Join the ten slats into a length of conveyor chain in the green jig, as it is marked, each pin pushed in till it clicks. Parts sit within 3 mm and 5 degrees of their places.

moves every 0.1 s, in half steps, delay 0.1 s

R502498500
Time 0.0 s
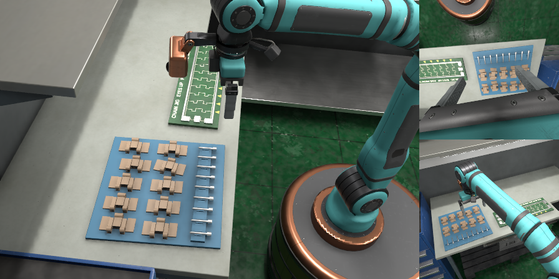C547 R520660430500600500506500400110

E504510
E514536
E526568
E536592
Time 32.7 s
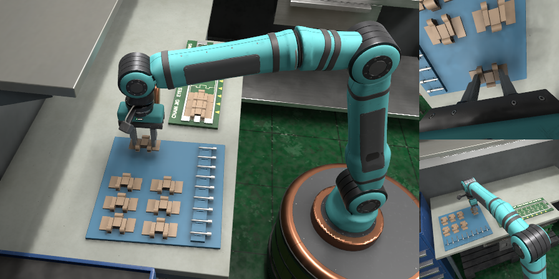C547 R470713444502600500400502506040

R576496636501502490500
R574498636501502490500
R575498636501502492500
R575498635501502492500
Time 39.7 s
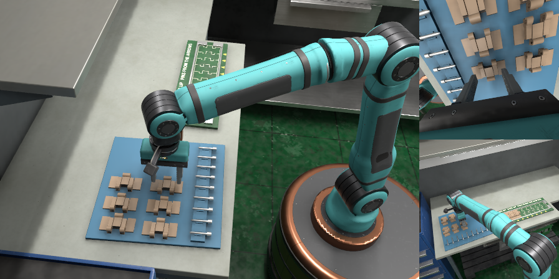C547 R486716414500600500400500505054

hold
hold
R502508502
R502520502500498502500
R502528504
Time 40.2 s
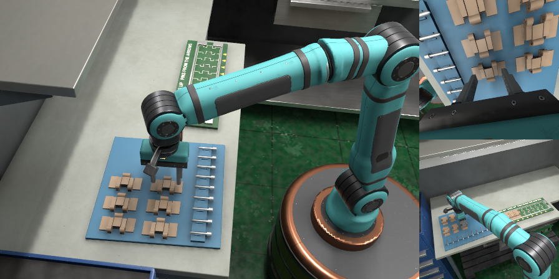C547 R486717413500600500400500505054

R502528502
R502520502500500500500
hold
hold
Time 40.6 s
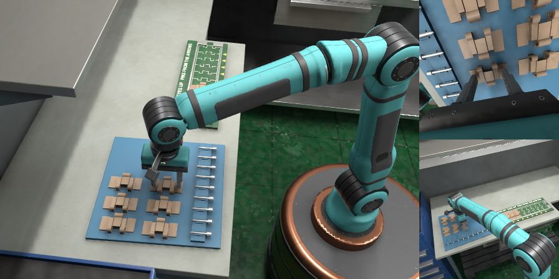C547 R486721414499600500400499505054

hold
R502498502500500500460
R502498502500500500460
R502496502500500500460
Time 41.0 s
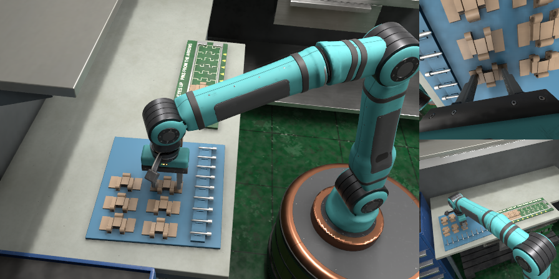C547 R486722414500600500400500505046

R502496502500500500490
R502496502500500500490
R502498502500500500490
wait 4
R502480500
R502464502
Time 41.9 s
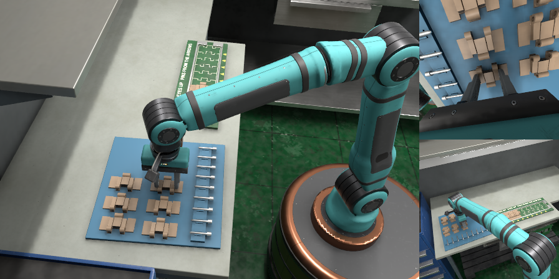C547 R486722414500600500400500505040

R505450516
R508446536
R515454571500500498500
R521468603500502496500
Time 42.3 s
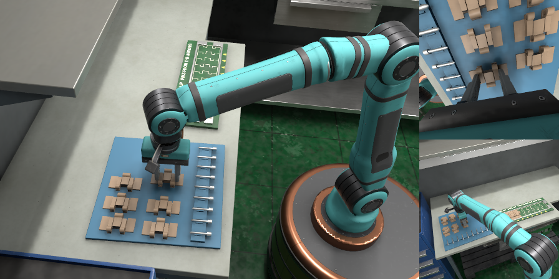C547 R486715416500600500400500505040

R528482627500502494500
R529490639500502492500
R530494643500502492500
R532496644
